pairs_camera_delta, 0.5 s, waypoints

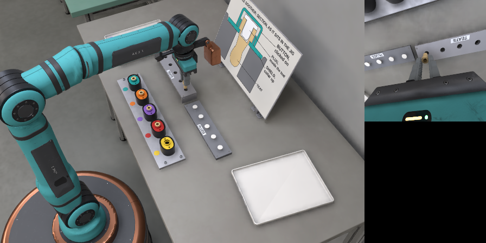R 11 -150 1492, 5 63 78, -41 -70 59, 17. Camera 2003, -4 -63 -78

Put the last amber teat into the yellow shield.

position x=-52 y=+138 z=-144 rotation rx=-0.1 ry=-0.1 rz=+0.0 grip=-17
